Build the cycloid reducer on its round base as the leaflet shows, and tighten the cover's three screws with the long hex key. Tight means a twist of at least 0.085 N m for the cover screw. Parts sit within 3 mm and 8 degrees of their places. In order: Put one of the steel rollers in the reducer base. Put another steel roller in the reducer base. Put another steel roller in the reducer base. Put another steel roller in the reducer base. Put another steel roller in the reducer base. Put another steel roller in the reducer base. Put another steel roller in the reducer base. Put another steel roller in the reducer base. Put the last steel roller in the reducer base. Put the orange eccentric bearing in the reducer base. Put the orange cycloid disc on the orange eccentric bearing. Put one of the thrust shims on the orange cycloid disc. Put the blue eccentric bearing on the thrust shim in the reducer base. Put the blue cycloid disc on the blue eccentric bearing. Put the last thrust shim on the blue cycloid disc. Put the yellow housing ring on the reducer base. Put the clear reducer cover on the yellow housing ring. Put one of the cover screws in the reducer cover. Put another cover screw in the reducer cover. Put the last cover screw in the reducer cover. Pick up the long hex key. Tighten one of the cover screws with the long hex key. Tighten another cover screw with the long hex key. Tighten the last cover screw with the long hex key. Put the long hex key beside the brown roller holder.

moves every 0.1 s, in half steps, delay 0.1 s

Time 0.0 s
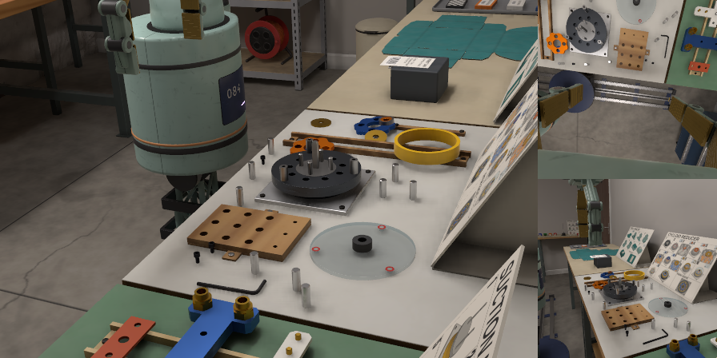C525 R457573523500600500458500409176e453410611

hold
B500505500
B500517500
B500532500
B500545500
B500552500
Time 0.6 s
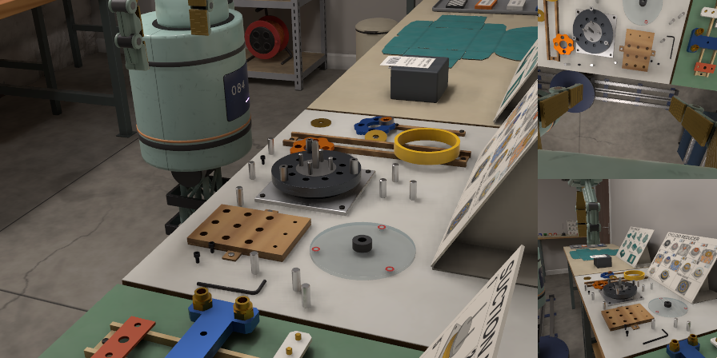C525 R461574531500600501458501409176e455410616

B500551500
B500544500
B500531500
B500514500
hold
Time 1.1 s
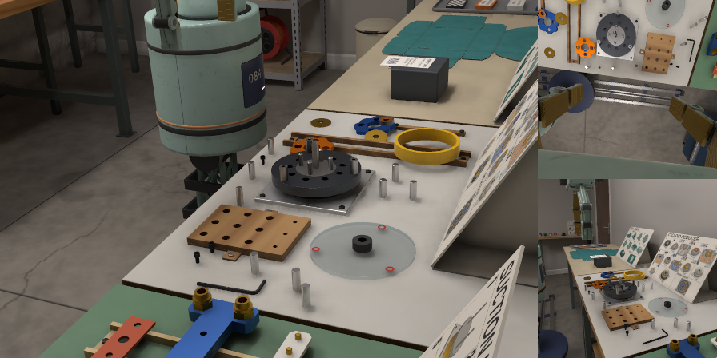C525 R470573551500600499458499409176e465410638

hold
hold
hold
hold
hold
R500506500e500506500
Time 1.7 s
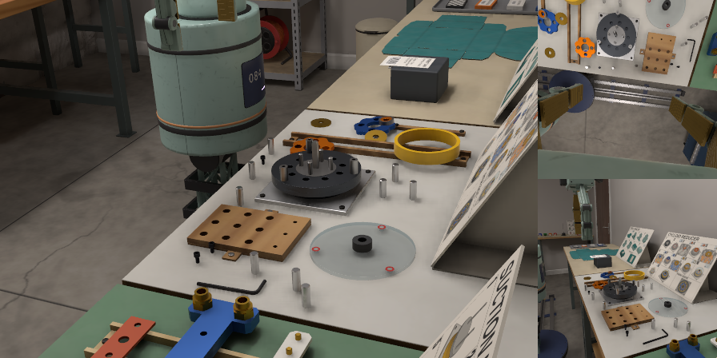C525 R470573550500600500458500409176e465410638

R500518500e500518500
R500532500e500532500
R500544500e501542499
R500554500e500546494
R500554500e500546494
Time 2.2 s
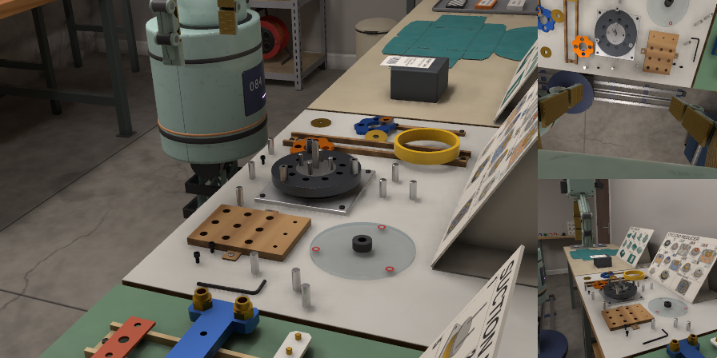C525 R470581550500600500458500409176e465416638

R500546500e501544499
R500542500e500542503
R500542500e500542503
R500544500e500544500
R500542500e500542503
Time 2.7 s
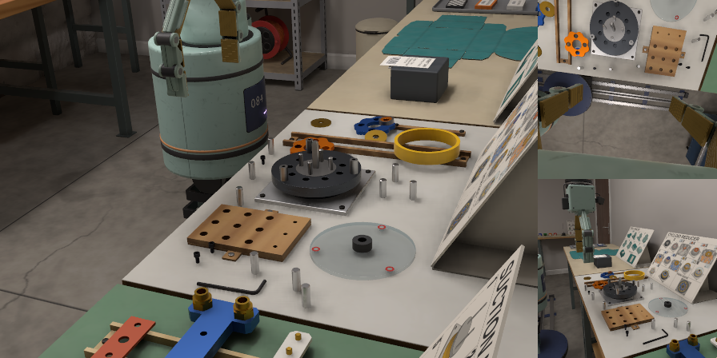C525 R470593550500600500458500409176e465427637

R500540500e500542503
R500540500e500542503
R500542500e500544500
R500544500e500544500
R500540500e500542503
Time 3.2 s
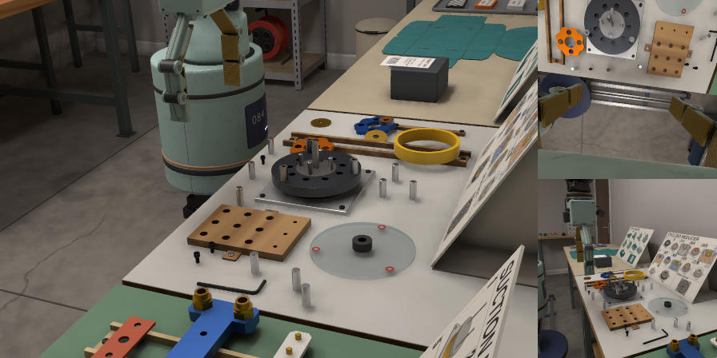C525 R470604551500600500458500409176e465439637

R500530500e500538508
R500516500e499524507
hold
hold
hold
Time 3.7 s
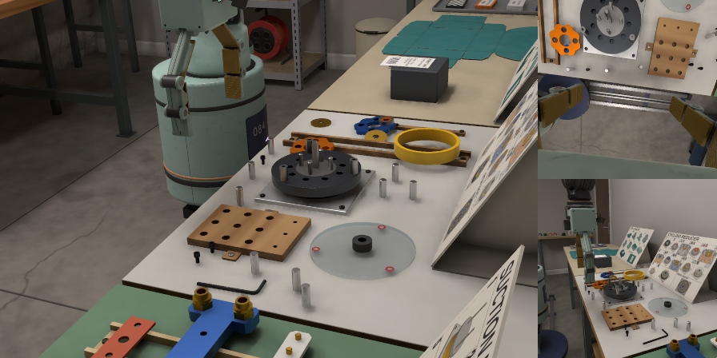C525 R470609550500600500458500409176e465446639

hold
R504502498500500500460
R524502495500500500460
R551502490500500500460
R580504485500500500460
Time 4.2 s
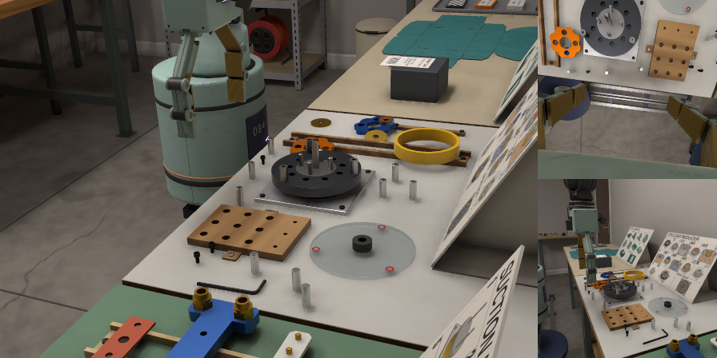C525 R473610550500600500458500409160e466446638

R597504482500500500460
R604506480500500500460
R604508480499500499460
R604510480500500497460
R606510479500500497460
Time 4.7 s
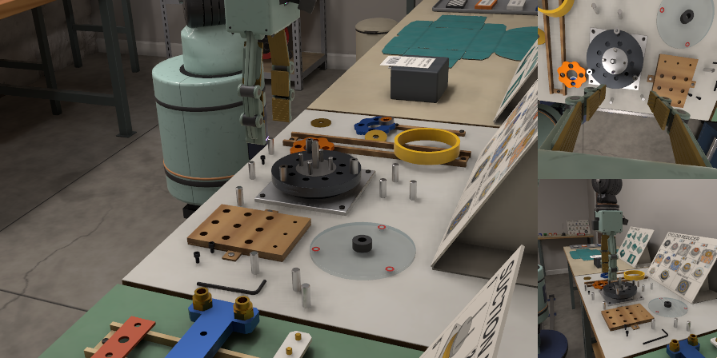C525 R498611545498600500458499409088e478450633

R606514479498498496460
R604518480498498496460
R603522482
R601528480
R596538483
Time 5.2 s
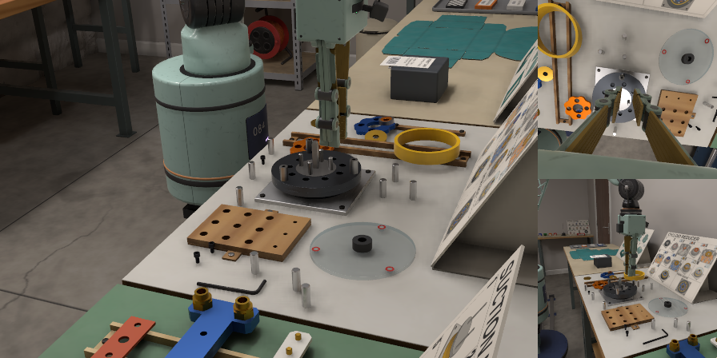C525 R525615540498600501458500409027e492456626

R589548482
R562554487
R534550493
R511532497
hold
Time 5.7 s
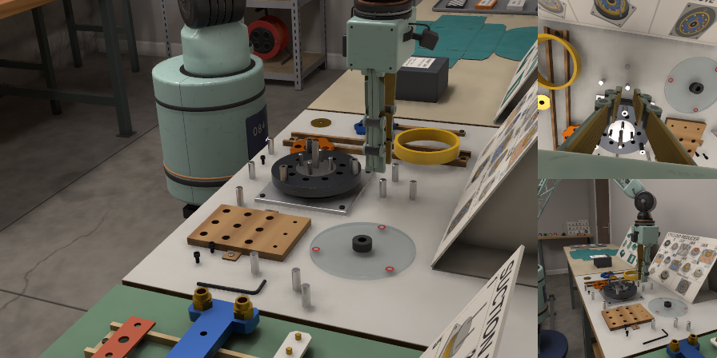C525 R541627536498600501458500409027e505465618

hold
hold
hold
hold
hold
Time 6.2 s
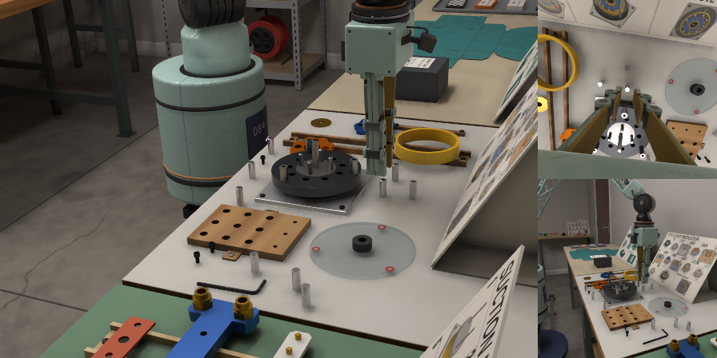C525 R541627536500600500458500409027e504466618

R499500499
hold
hold
hold
R500518503
R499534504
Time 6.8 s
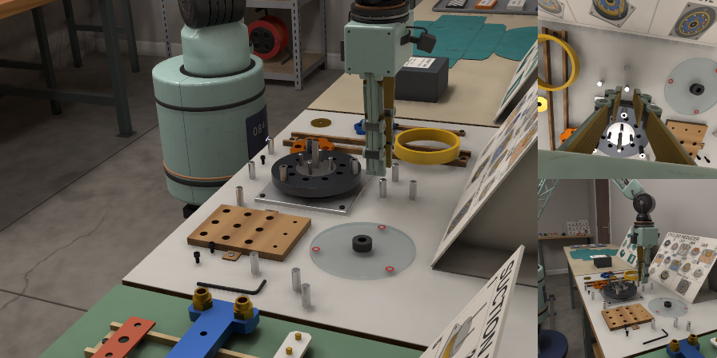C525 R541627536500600500458500409027e504466618

R500540503
R499530501500500500473
R500516500
hold
hold
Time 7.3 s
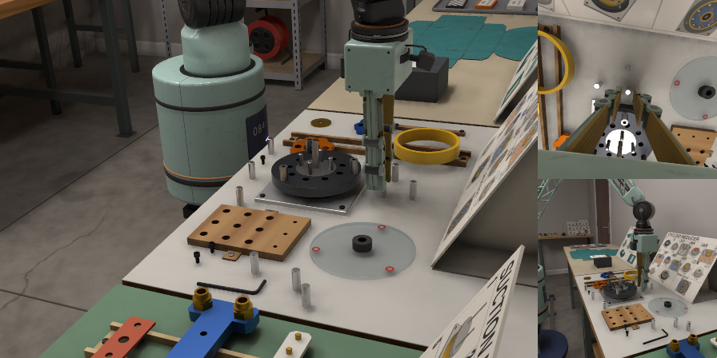C525 R541635537500600500458500409027e506469614

hold
hold
R500498500
R500490500
R500478500
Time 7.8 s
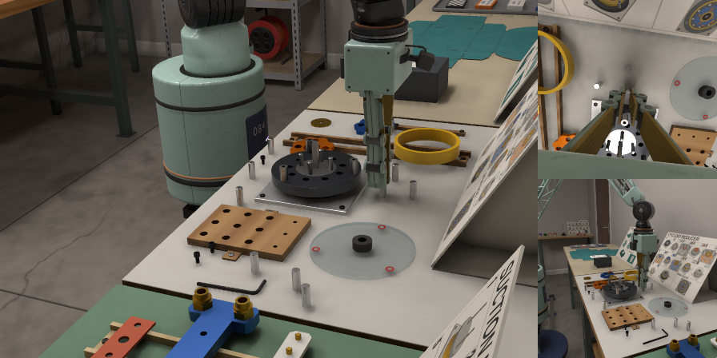C525 R541635537500600500458500409010e506469614

R500456500500502500500
R499436501500504500500
R493416502500508500500
R485406505501512501500
R475404509501518501500
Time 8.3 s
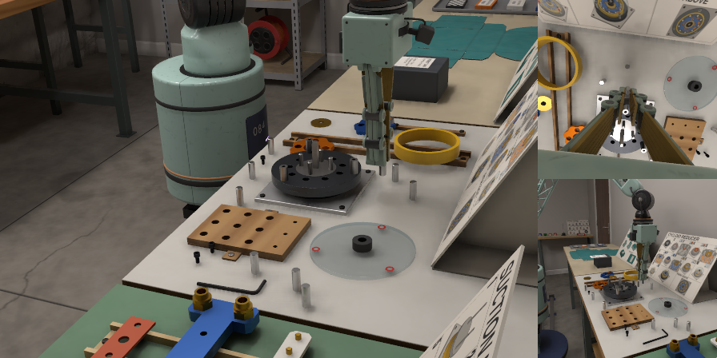C525 R540622537500600499456499410010e503463621

R462414514503524500500
R443452520503534500500
R431498523503540500500
R441548519501536501500
R461576512500526503500
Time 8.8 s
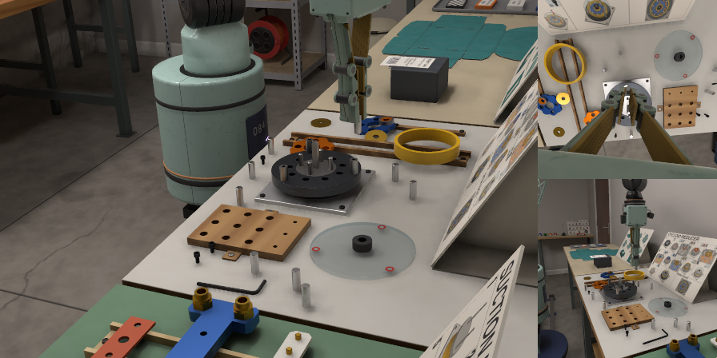C525 R529606541501600499435500424010e493453631

R482582505502516504500
R494564503500508503500
R499534501
R499514501
R500502500
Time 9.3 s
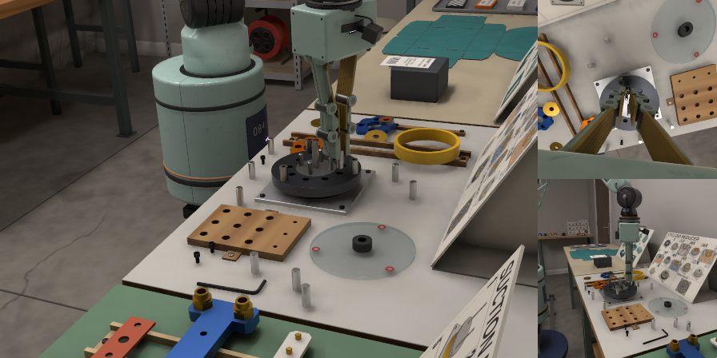C525 R523623543500600500425500434010e494458624

hold
hold
hold
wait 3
R499504501
R499510504
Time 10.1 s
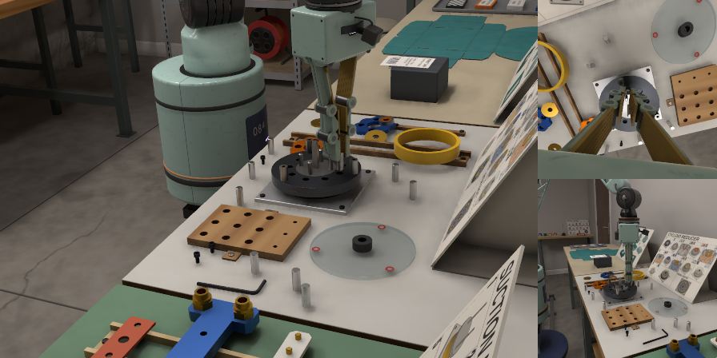C525 R523623543500600500425500434010e494458624

R499518504
R499520501
R500518500
R500512500500500500514
R500506500500500500506
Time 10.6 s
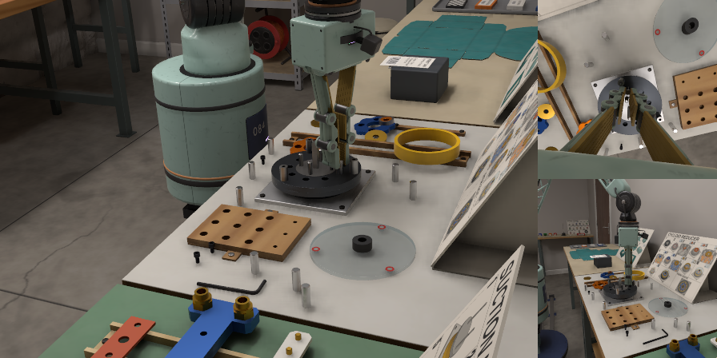C525 R523627543500600500425500434010e494459622

hold
hold
R500496500
R500478500
R499458501500502500510
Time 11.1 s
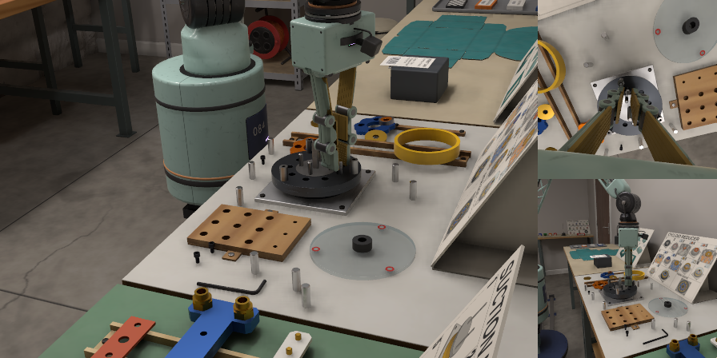C525 R523627543500600500425500434016e495460622

R487436507500504500500
R469430515500506500500
R444436527500508500500
R423454538501510501500
R411478542503512500500
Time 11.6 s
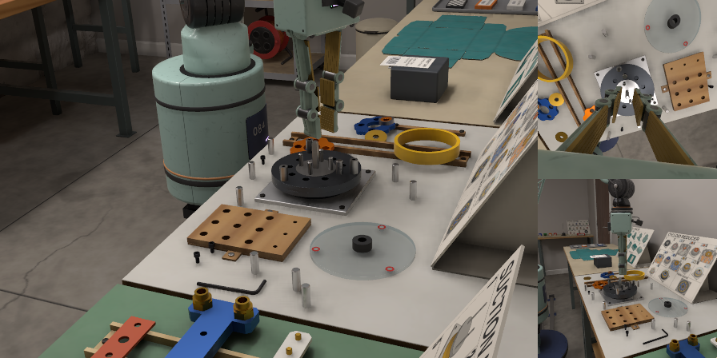C525 R515612547500600499422499438026e488452632

R408496545503512500500
R408518545501512501500
R412536544503512503500
R423558538503510503500
R439574530502508504500
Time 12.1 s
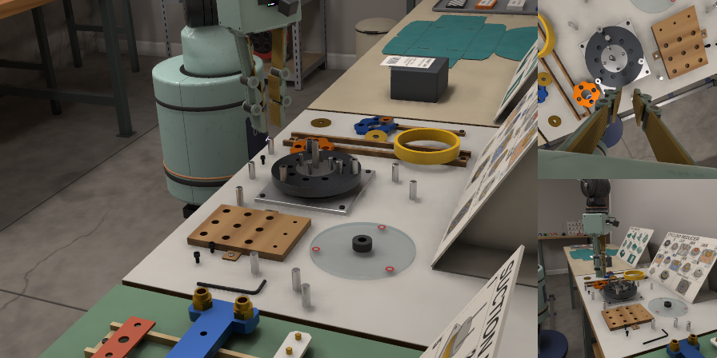C525 R492614559502600499416501446026e476446640

R462572519502506504500
R482558510502504504500
R494536503
hold
hold
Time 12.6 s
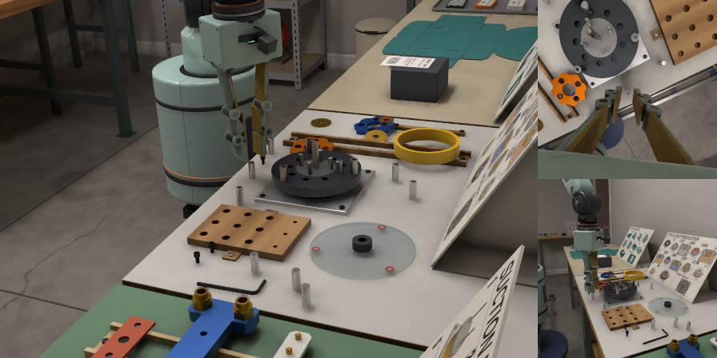C525 R485629562500600500414500449026e474450632

hold
R500516500
R501528499
R501534499
R500524500
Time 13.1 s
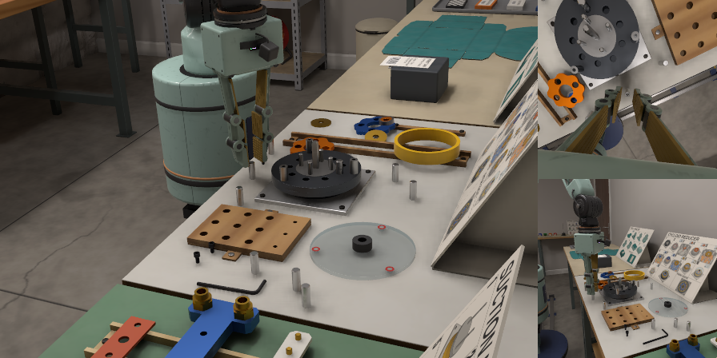C525 R486632562500600500414500449026e475451630

R500514500
hold
R500500500
R500500500500500500474
R500500500
hold
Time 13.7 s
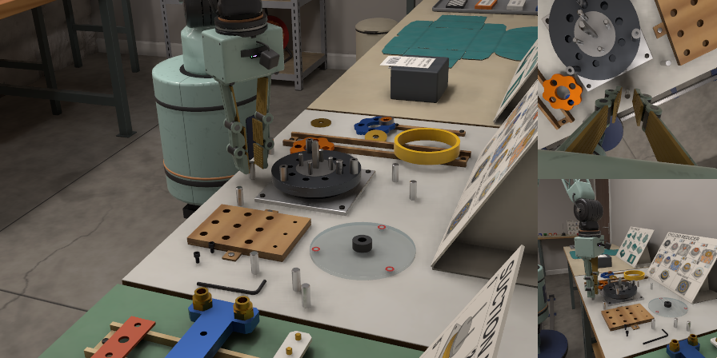C525 R486635562500600500414500449026e475453627

hold
hold
hold
R500498500
R500490500
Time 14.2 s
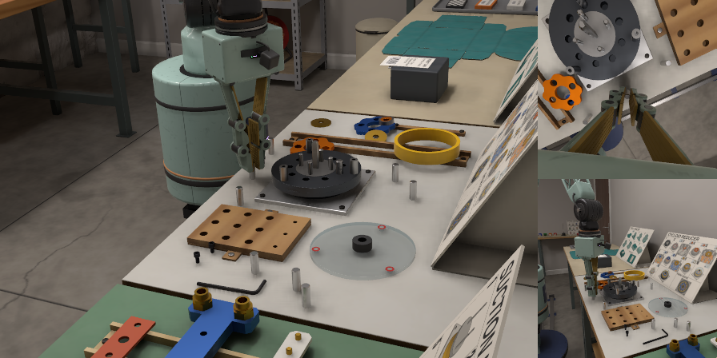C525 R486635562500600500414500449010e475453627

R500478500
R504456496
R511438491500498500500
R528426479500496500500
R546428466500494500500
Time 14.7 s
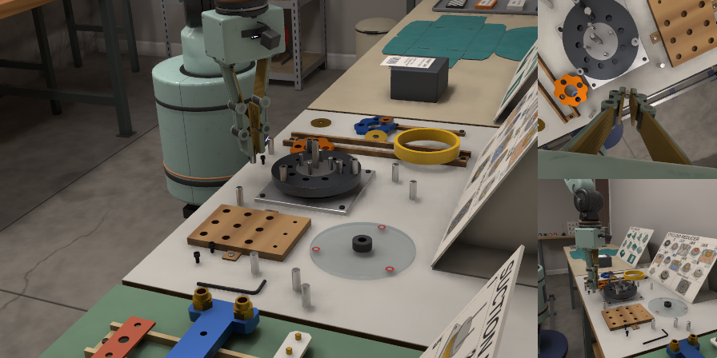C525 R487625561500600500414500449010e475449633

R562438452503492500500
R572458444503492500500
R579480437501492499500
R582496437499492499500
R580518438497492497500
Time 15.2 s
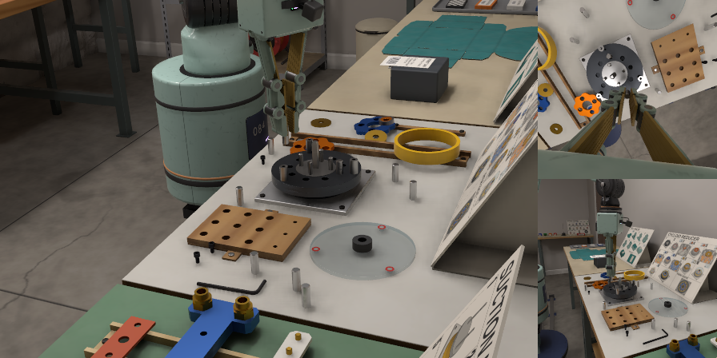C525 R504613547499600501418500443010e481450634

R573536443497492497500
R553548459497492497500
R529548478
R511534491496498496500
R503518497
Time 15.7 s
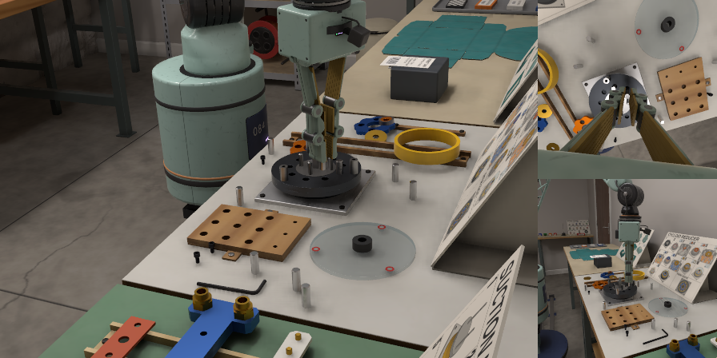C525 R518622537499600501421499439010e491459621

hold
hold
R500500500
hold
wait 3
R500506500
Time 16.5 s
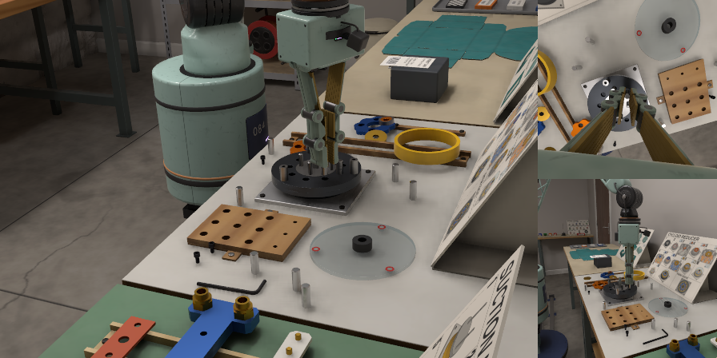C525 R518623537500600500421500438010e491460621

R500512500
R500518500
R500518500
R501516499
R500514500500500500514
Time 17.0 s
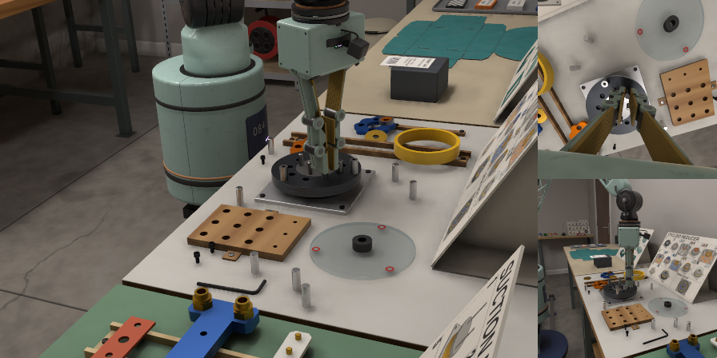C525 R518626537500600500421500438010e492461619

R500506500500500500506
hold
hold
hold
hold
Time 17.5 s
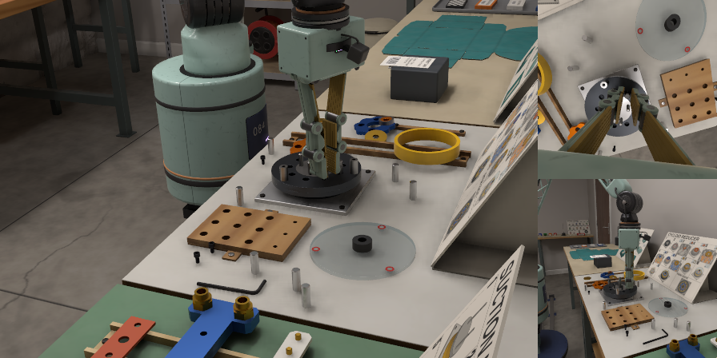C525 R518628537500600500421500438017e492462618

R500496500
R500480500
R506460503500502500510
R531456513500522500500
R564466525500542500500
R592486534500552500500
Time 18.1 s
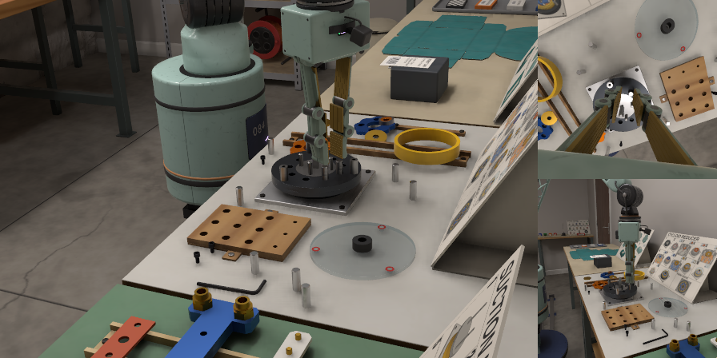C525 R522620538500600500415500447027e492459622

R602500538500552500500
R604518541500552500500
R596532538501550499500
R570544528501540499500
R542546517501528496500
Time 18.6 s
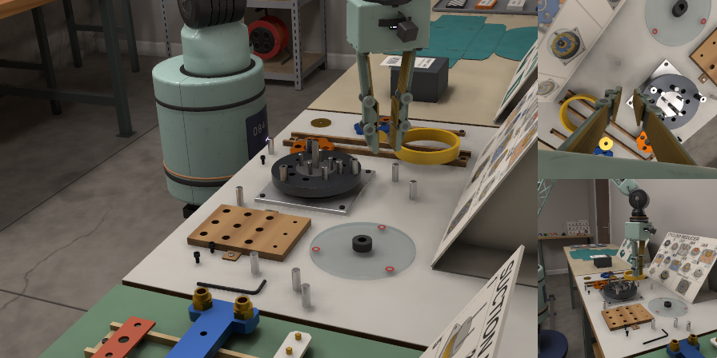C525 R547623548498600499401498490027e506460626

R517530508501516496500
hold
R500500500
hold
R500504500
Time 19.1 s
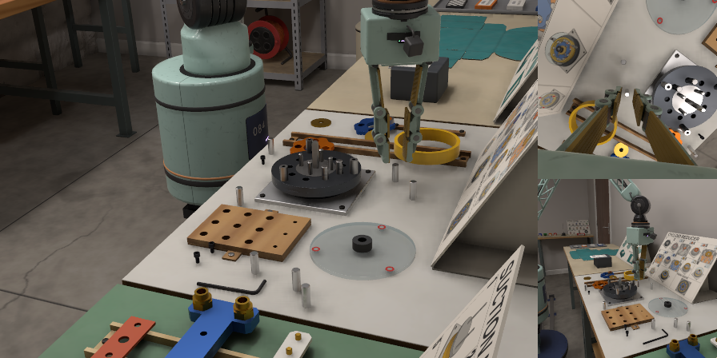C525 R550629549499600500400499500027e510463624

R500514500
R500528500
R500532500
R500526500
R499514501
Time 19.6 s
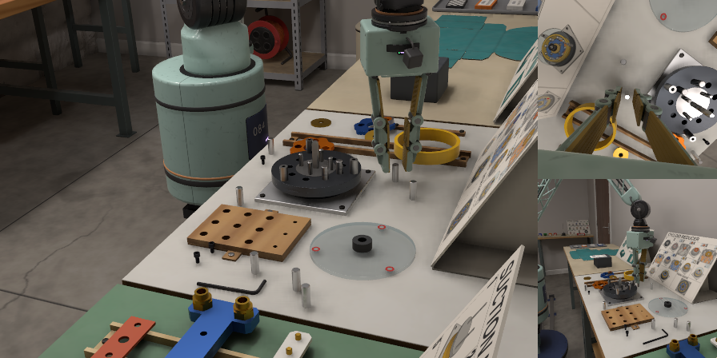C525 R550634549500600500400500500027e511465622

hold
hold
R500500500500500500473
hold
hold
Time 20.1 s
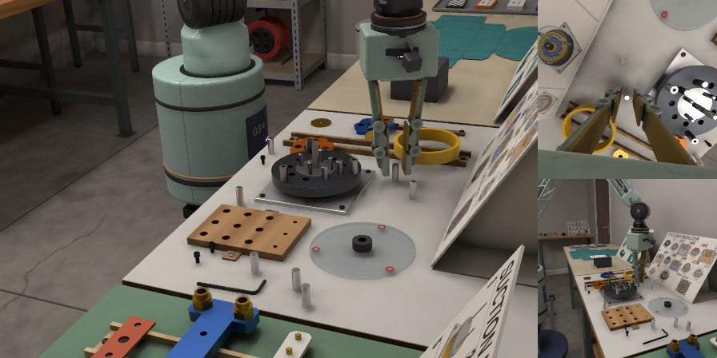C525 R550635549500600500400500500024e511465621

hold
hold
hold
R500498500
R500490500
R499478499
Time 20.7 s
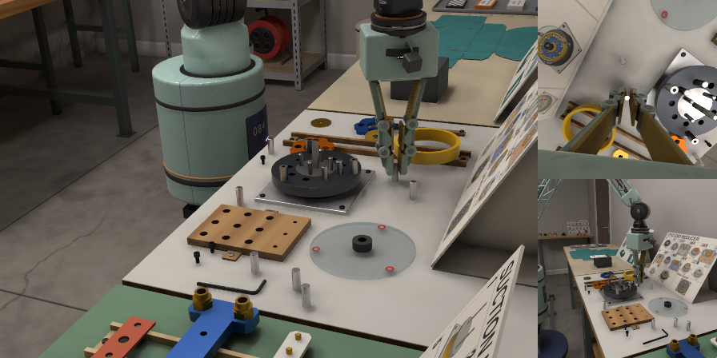C525 R550635549500600500400500500010e511465621

R491456497500504500500
R479438494500508500500
R451430484500512500500
R427436475501516499500
R410452470503520500500
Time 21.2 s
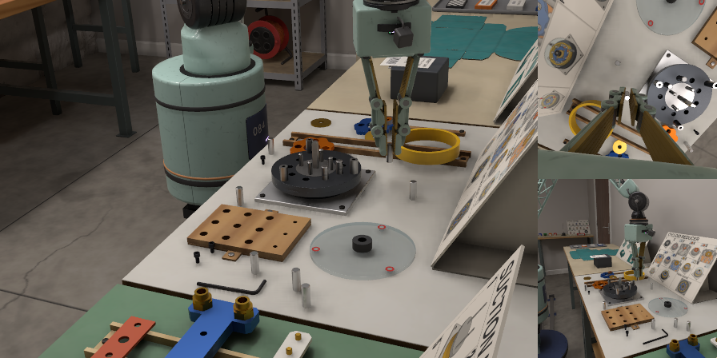C525 R545623548500600499400500505010e505460627

R403466469501520501500
R399482465500520503500
R397490466500520503500
R403506469500522503500
R417518474500522506500
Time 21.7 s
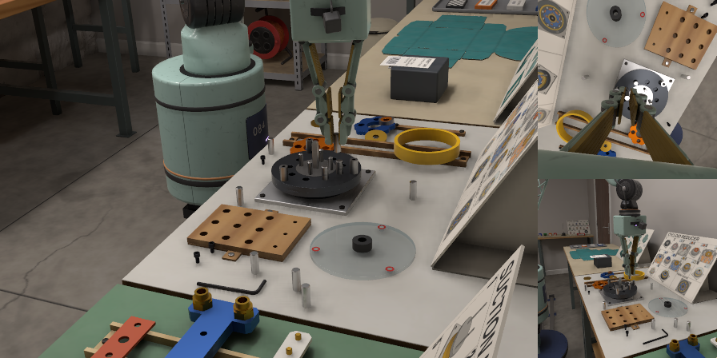C525 R521615540502600500402502522010e490456626

R449532484499514504500
R480538495
R500532500
R503522500
R501510501
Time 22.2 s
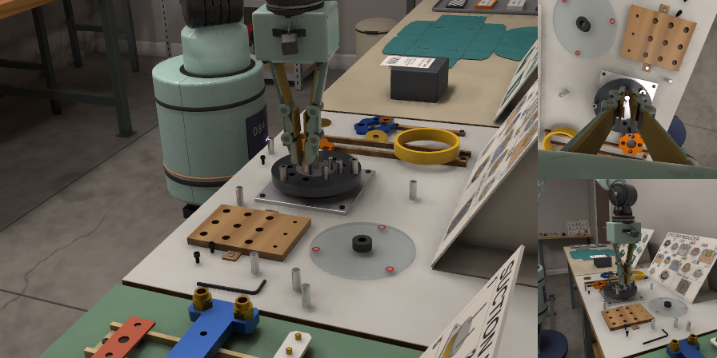C525 R509622536501600500405501532010e486458621

hold
hold
hold
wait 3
R500506500
R499512501
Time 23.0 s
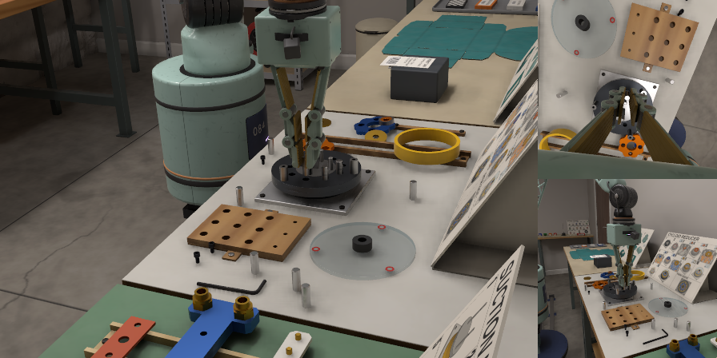C525 R509623536500600500405500532010e486459621

R499518501
R499520501
R500516500
R501512499500500500515
R500504500500500500505
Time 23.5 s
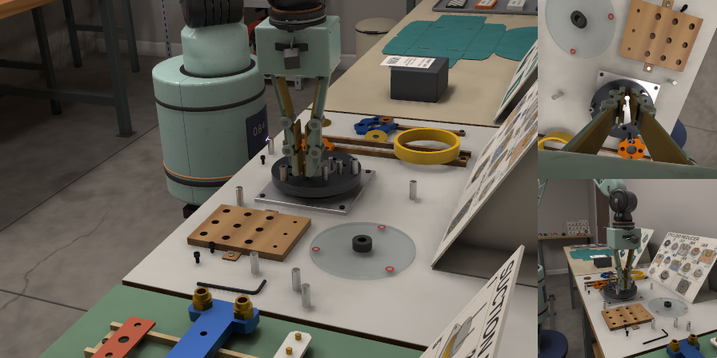C525 R509627537500600500405500532010e487460618

hold
R500502500
R501498499
R500478500
R494460500500502500511
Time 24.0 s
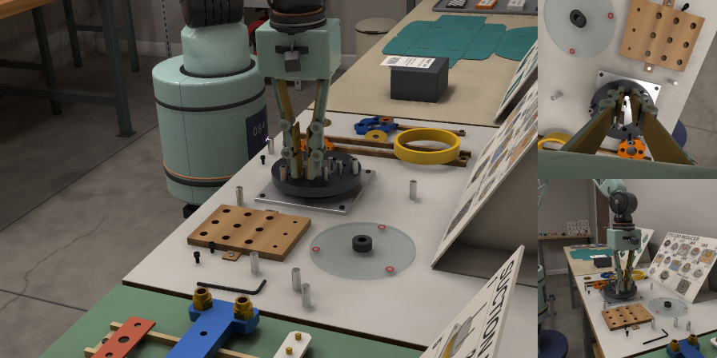C525 R509628537500600500405500532016e487461618

R470456499500512500500
R441470499500524500500
R416488498500530500500
R407502500501532501500
R408520498501530501500
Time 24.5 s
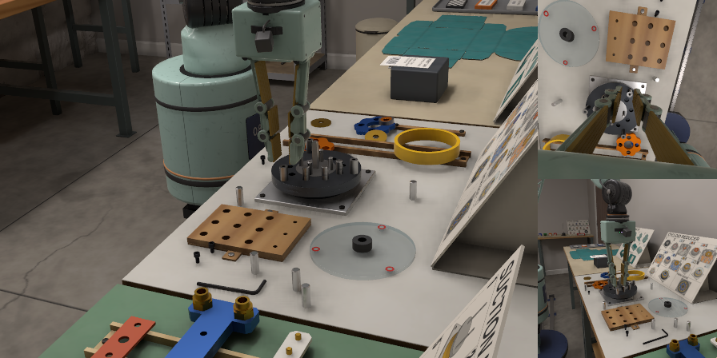C525 R499620537501600499411501545027e480456623

R414534498501528501500
R438542499500522503500
R467540500500514503500
R490524499
R497510500500502503500
